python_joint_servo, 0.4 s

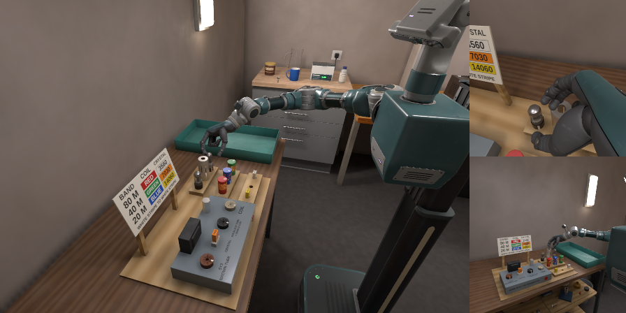R joints 69 47 -72 96 64 -41 69, 645 -56 168, 6 65 -75, 100 -7 1, 40, tips 15 18 124, 23 74 125, 6 74 125, -11 40 66, -22 40 60. Torso joints 671. Base. Camera 397 721 668, 17 -83 -54, -98 -20 0
arm.servo_j([1.199, 0.822, -1.248, 1.679, 1.117, -0.724, 1.211])
arm.gripper.move(0.040)
arm.move_thumb(0.015, 0.018, 0.124)
arm.move_index(0.023, 0.074, 0.125)
arm.move_middle(0.006, 0.074, 0.125)
arm.move_ring(-0.011, 0.040, 0.066)
arm.move_little(-0.022, 0.040, 0.060)
torso.move(0.671)
base.move(0.000, 0.000, 0.000)

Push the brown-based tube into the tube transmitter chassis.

arm.servo_j([1.166, 0.895, -1.208, 1.467, 1.552, -0.616, 0.747])
arm.move_thumb(0.015, 0.019, 0.124)
arm.move_middle(0.006, 0.075, 0.125)
arm.move_ring(-0.009, 0.040, 0.066)
arm.move_little(-0.021, 0.040, 0.060)
